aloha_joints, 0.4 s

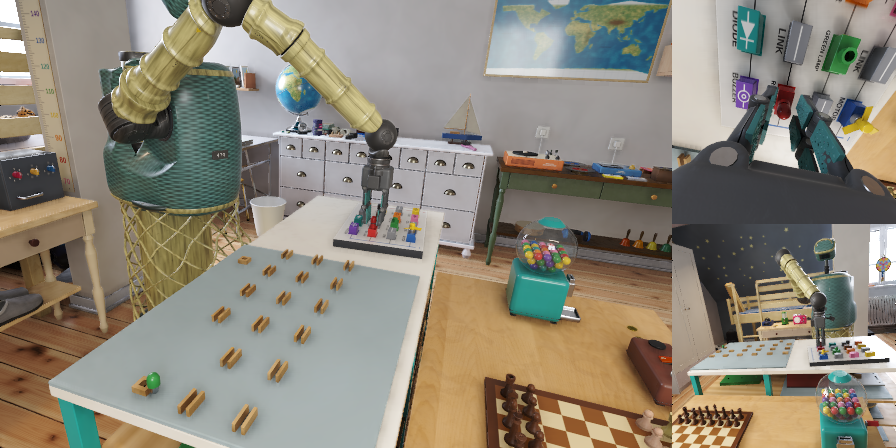R joints 127 -4 41 92 -40 -49 127, 719 151 79, 0 0 -100, 93 36 0, 27. Torso joints 523. Base. Camera 1306 -755 441, -59 73 -34, 77 64 5
[2.218, -0.066, 0.710, 1.603, -0.698, -0.864, 2.223, 0.24, 0.523, 0.000, 0.000, 0.000]

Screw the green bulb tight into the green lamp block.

[2.252, 0.034, 0.715, 1.644, -0.726, -0.914, 2.111, 0.34, 0.524, 0.000, 0.000, 0.000]
